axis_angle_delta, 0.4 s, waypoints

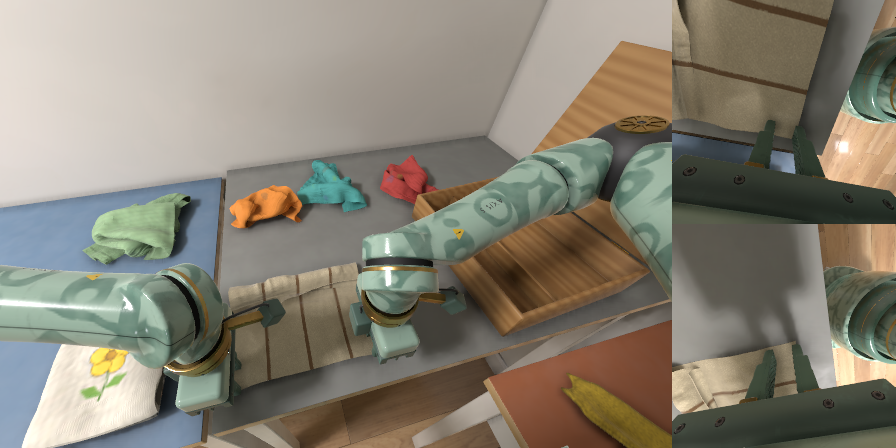R 342 -124 14, 0 1 -100, -100 2 0, 22. L 344 101 14, -1 0 -100, -100 2 1, 24. Base. Head -14 46. Camera 197 -20 456, 68 -17 -72, -25 -97 0

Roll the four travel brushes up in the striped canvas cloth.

right position: 0.2 0.0 -0.2; gripper: 1.4
left position: 0.3 0.0 -0.2; gripper: 1.0
base: 0.0 0.0 0.0
head: 0.2 0.1
